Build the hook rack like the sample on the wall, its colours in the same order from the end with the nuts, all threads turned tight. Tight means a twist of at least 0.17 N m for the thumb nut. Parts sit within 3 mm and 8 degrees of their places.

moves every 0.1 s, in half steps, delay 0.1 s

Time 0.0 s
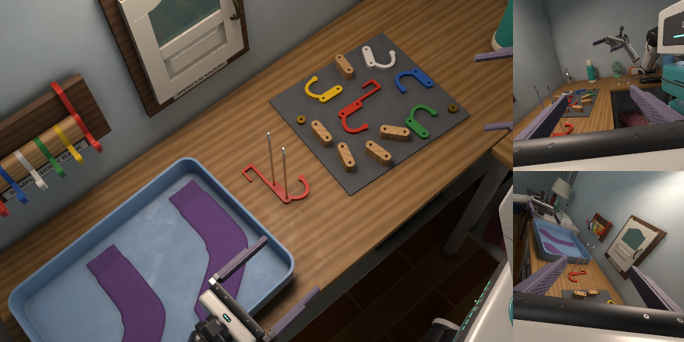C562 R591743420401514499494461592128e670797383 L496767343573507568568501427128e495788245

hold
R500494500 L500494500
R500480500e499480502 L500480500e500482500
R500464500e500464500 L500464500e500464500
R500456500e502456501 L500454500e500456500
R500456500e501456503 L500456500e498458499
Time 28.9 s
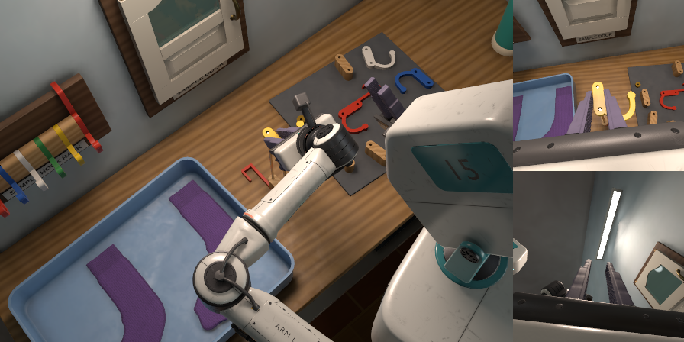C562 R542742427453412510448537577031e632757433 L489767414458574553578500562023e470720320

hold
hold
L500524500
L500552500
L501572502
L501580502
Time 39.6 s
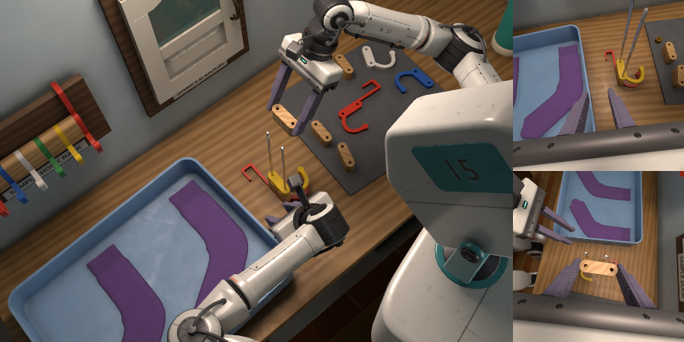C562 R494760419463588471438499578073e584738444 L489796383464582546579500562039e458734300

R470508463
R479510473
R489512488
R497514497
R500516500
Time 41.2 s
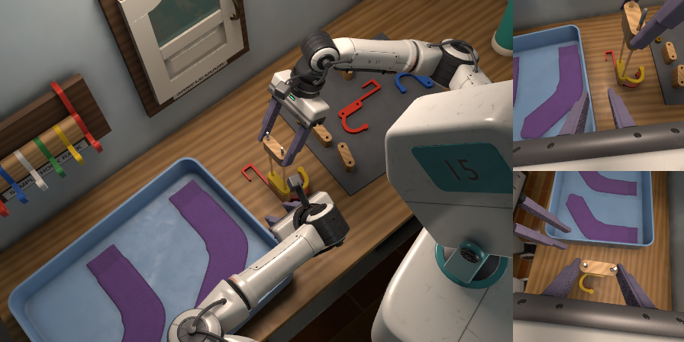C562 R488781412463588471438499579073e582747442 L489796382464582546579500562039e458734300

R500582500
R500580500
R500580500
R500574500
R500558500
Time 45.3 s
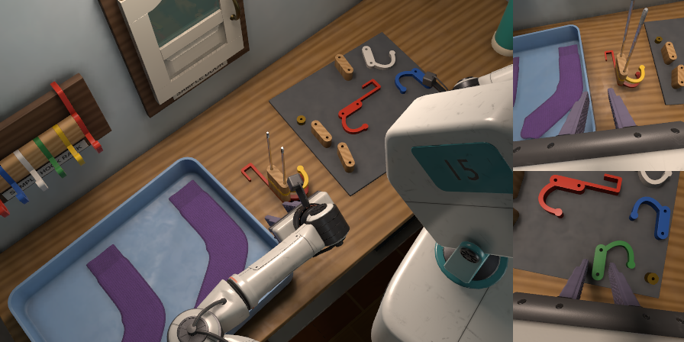C562 R580829453479594527579500562042e651715428 L489796383464582546579500562039e458734300

hold
R500500500499500498460
R500500500499500498460
R500500500500500500460
hold
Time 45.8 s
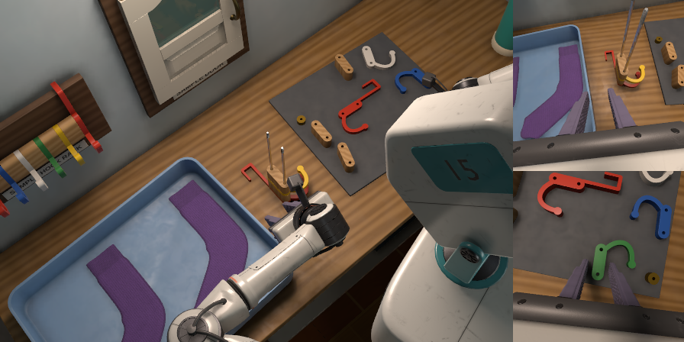C562 R580829453479594526579500562035e650716428 L489796382464582546579500562039e458734300

R500500500500500500476
hold
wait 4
R497472500 L504488507501498486491e494492487
R496442498500498500500 L508474515504496468500e490488474
R482422489498484504500 L511460522506494452500e486496459
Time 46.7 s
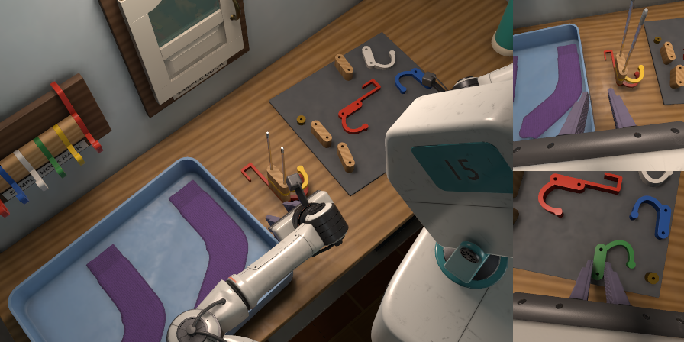C562 R580827453479594526579500562023e651714427 L489795383468583546578496562039e458734299

R465416478498468510500 L514448528510492441500
R447420470496452514500 L516438531511492434500
R433430460496442517500 L518436532510492433500
R426432455494436521500 L517434535510490433500
R428430454495434525500 L517432535511490434500
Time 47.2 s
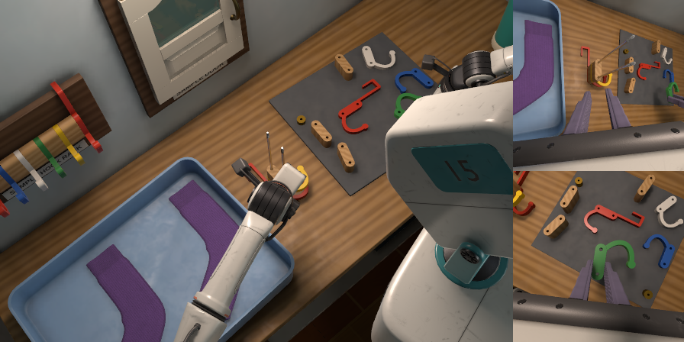C562 R569805446464592515553508584023e654701420 L493781391512585552558452565030e455736288

R427424453498436531500 L516430534511492434500
R424422450498438534500 L513428533513492433500
R424422450499440538500 L513428533512490431500
R424420450501444544500 L512428535510492433500
R425418451505452551500 L511426533511492434500
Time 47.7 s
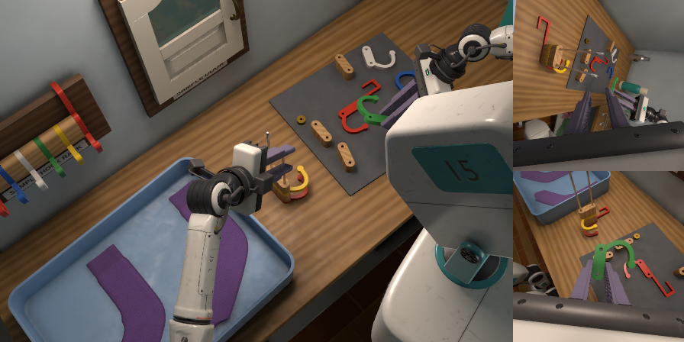C562 R549785433439577483493516598023e657709420 L497761400554557563510422562030e456746287

R427416453506458556500 L508424533511490434500
R427416453509464559500 L506424532511490434500
R428416457510468560500 L504428531510492438500
R432418459511472562500 L503444524508494451500
R439422460510478560500 L500462516505496466500
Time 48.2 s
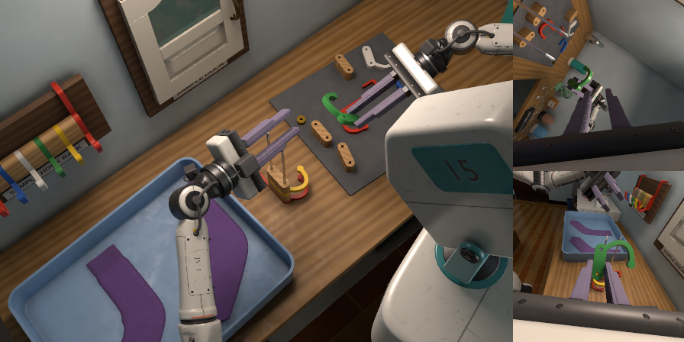C562 R527759419418537457450489586023e653723427 L499739410570506572453429552030e463760292

R452438470508484549500 L499482508504498483500
R469456479506490534500 L500494503
R485478489503494519500
R495494497 L502500499500500500500
hold
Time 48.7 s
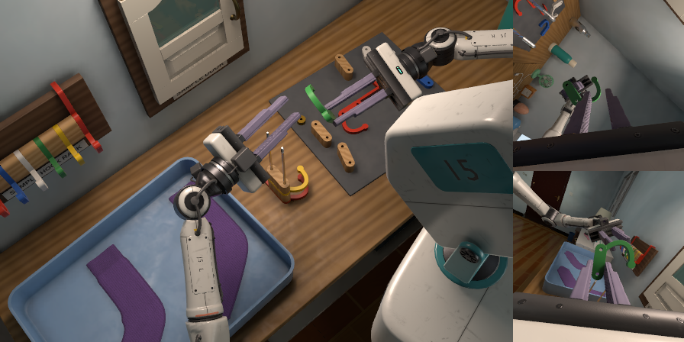C562 R517747413415512449448467579023e647726431 L499735412569497573444434550030e464762293

hold
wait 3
L502500499
hold
hold
hold
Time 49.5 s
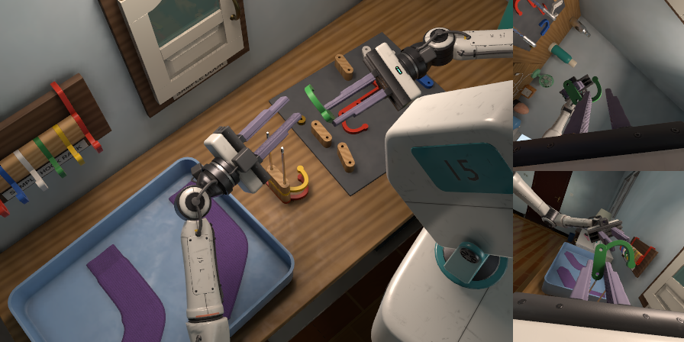C562 R517747413415512449448467579023e647726432 L499735411569497573444434550030e464762293

L513500515499500498500
L525502531
L527500534497500500500
L525500529
L521500524
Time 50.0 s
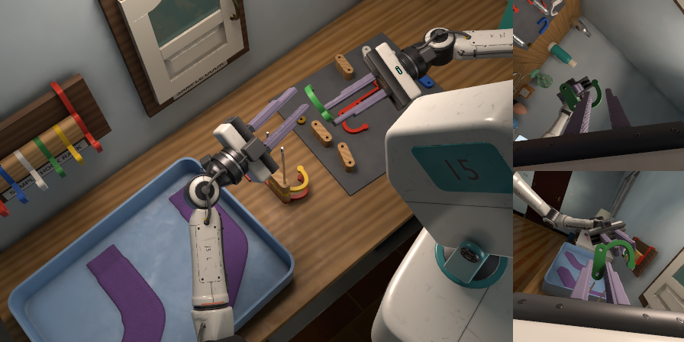C562 R517747413415512449448467579023e647726432 L504735417569498572444435551030e465761297

L517500520
L512498511
hold
L500500500
L500500500499500498470
L500500500
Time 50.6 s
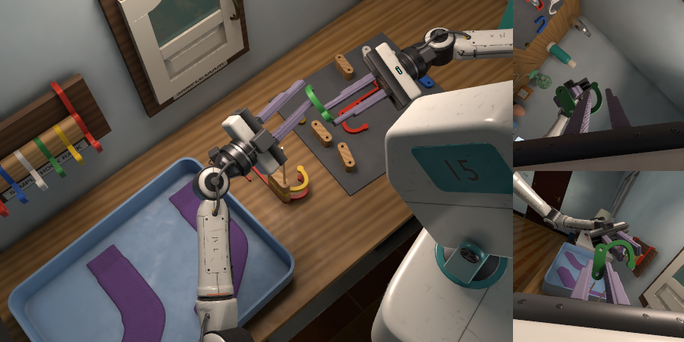C562 R517747413415512449448467579023e647726432 L507735421569498573444435551030e466761301

hold
hold
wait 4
R500500500500500500519
hold
hold
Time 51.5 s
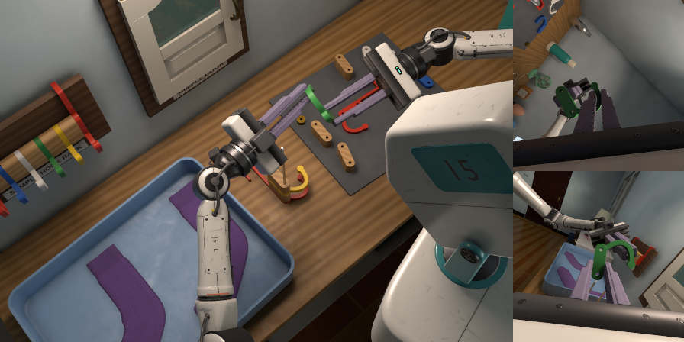C562 R517747413415512449448467579023e647726432 L507735421569498573443435551011e466761301

hold
hold
hold
R512498508
R533496519
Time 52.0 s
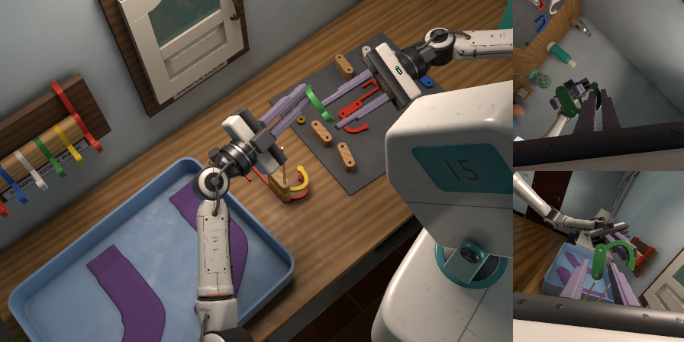C562 R518747413415512449448467579042e647726432 L507735421569498573444435551011e466761301

R539494532500504497500 L503504500501502507500
R528496542498508491500 L504510502503506519500
R505500549494516484500 L507518502503510534500
R478506557493528474500 L511528504502514548500
R469508559492534470500 L511530504504516553500
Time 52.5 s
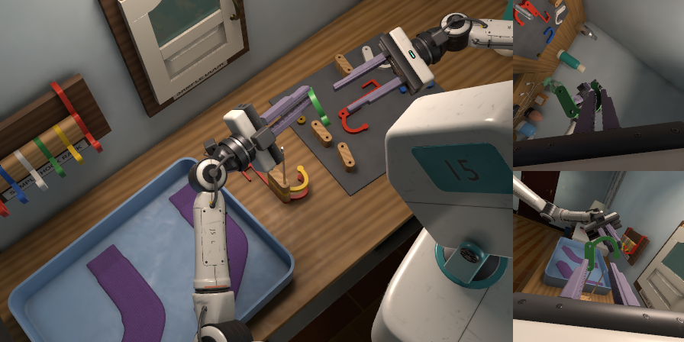C562 R523746424412519457453474585042e653723427 L508738421572510569460425553011e466757303

R476506555492536470500 L508526503504514550500
R485506550492538467500 L507524502503512546500
R493508543492538467500e496476501 L507524502503512546500
R500508540491538468500 L505526503503514546500
R506510540491540465500 L504526505502514548500
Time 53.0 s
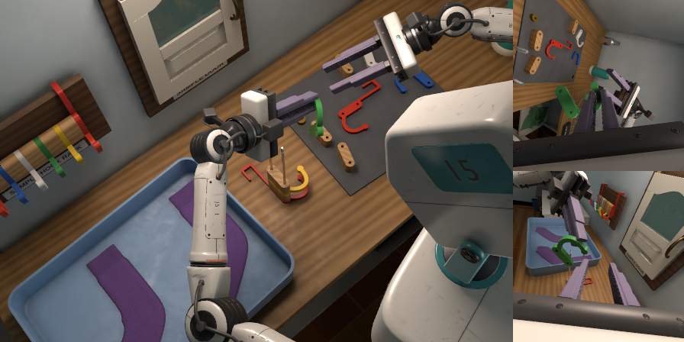C562 R518749437411544486480491598042e651720428 L511745422569541560506415552011e464743310

R513508542490544461500 L504528505504514553500
R520510544489548460500 L504528505505516557500
R524508546491550460500 L502528506505518560500
R524506543491548463500e400576553 L502530506503518561500
R518504532492538470500e412548539 L500528506504516560500
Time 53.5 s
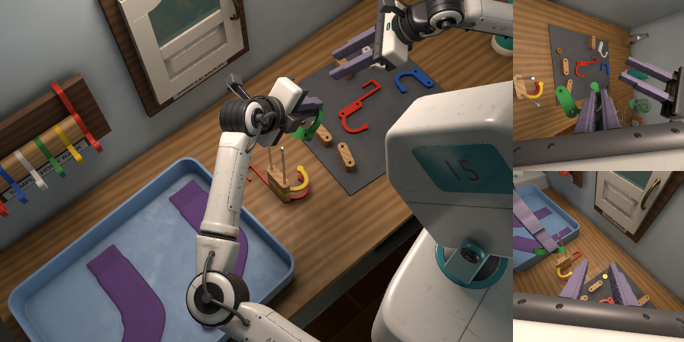C562 R523751449433573514521501598042e640729436 L511753423547571552556430544011e467729316

R513504518494524478500e436522524 L500526506505516560500
R508502506498512489500 L500524506505518560500
L501524507503518561500
L501522507503516558500
L501518507504514553500
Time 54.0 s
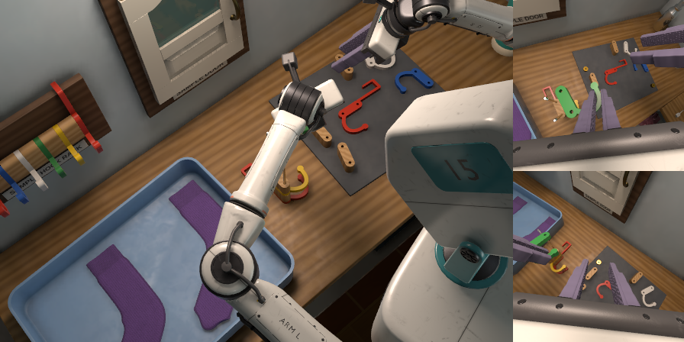C562 R525752452446582521537500593042e626735442 L511761425509586551592473529011e473716323

L498512504503512540500
L498508504502508527500
L498504501502504514500
hold
hold
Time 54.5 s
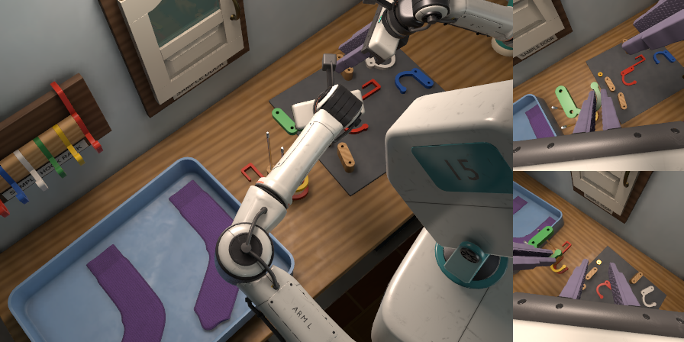C562 R525752452446582521536500593042e626735442 L511763426488584553598500522011e479709327

hold
L486502481499500498500
L471502461
L470506460499498498500
L479512470
L491514484
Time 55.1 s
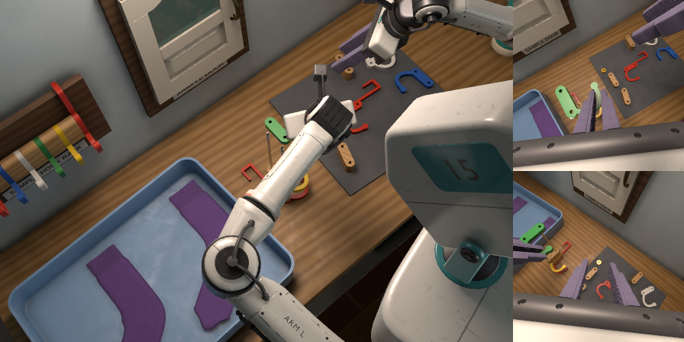C562 R525751452446582521536500593042e626735442 L506764420489584553598499522011e473710322

L496514495
L500514500
L500512500
L500508500
hold
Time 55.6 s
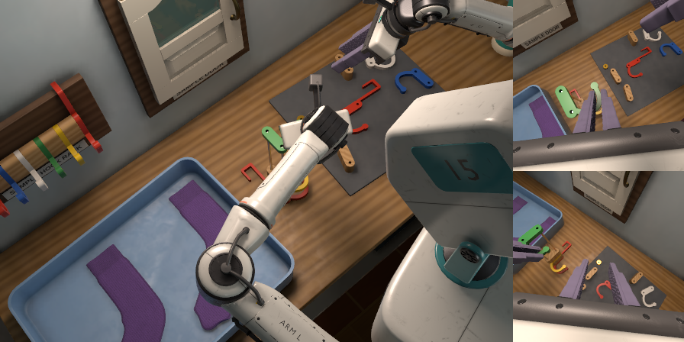C562 R525752452446582521536500593042e626735442 L505768418489585552597499522011e471712320

hold
hold
L500524500
L500550500
L500568500
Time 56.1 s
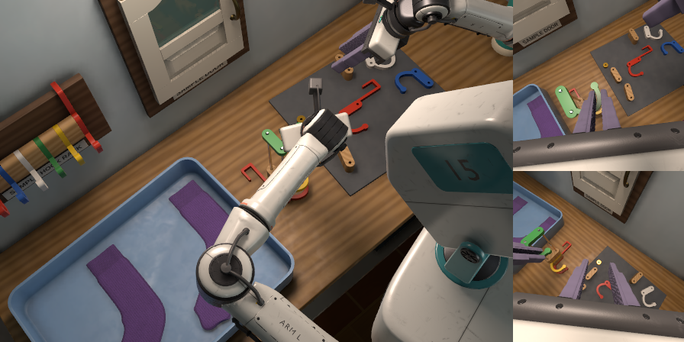C562 R525751452446582521536500593042e626735442 L505772418489585552597499523011e471713320

L500578500
L500582500
L500582500
L500580500
L500576500
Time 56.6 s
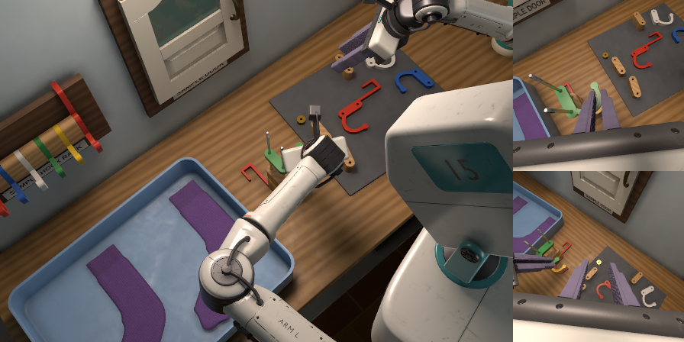C562 R525752452446582521536500593042e626735442 L505794418489585552597499522011e471724322

L500560500
L500542500
L500528500
L500518500500500500516
L500510500
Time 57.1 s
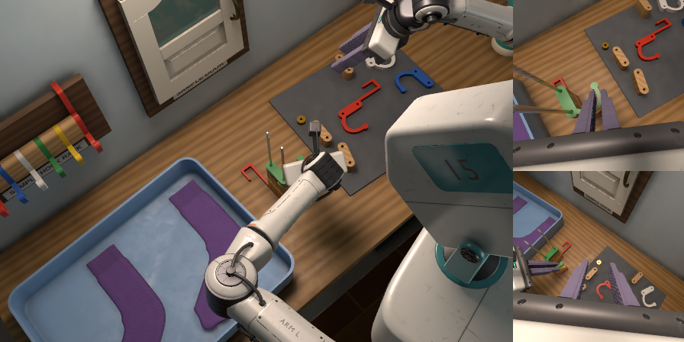C562 R525751452446582521536500593042e626735442 L505807418489585552597499522011e472733322

hold
hold
hold
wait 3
R503520519499506498500 L502478490
R507542539497514497500 L503460476
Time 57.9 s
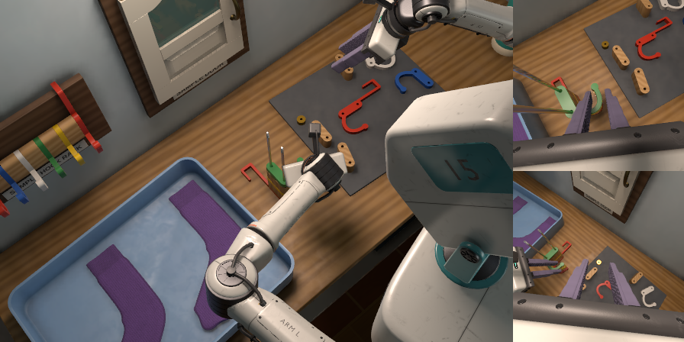C562 R525752452446582521536500593042e626735442 L505808418489585552597499522027e472733322

R510564557497522497500 L503460452
R514580570497528497500 L499470429500498500500
R515588578497532497500 L473482415500492500500e457480439
R517590581499534496500 L445492410500488500500e454484423
R517592581498534494500 L424498407500486500500e454492408
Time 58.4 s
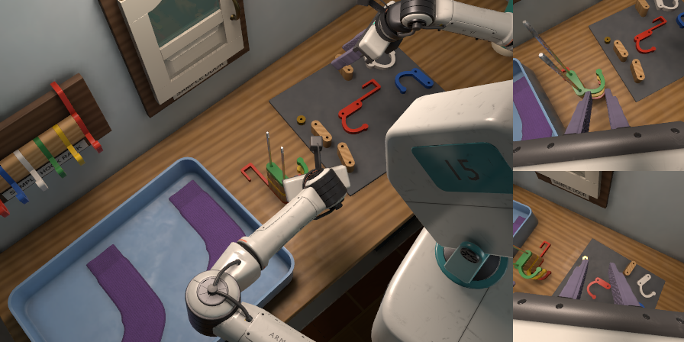C562 R528770468454584529556502583042e630737441 L504799403487584552597499525027e464727312

R517592581496532495500 L414500408501482502500e457496397
R517592581497532497500 L408504410501480502500e467496396
R517590581499534496500 L402502416498480501500e475496392
R515586578499532496500 L396500421498478501500e486494398
R514582570497530497500 L393502426501476502500e494498402
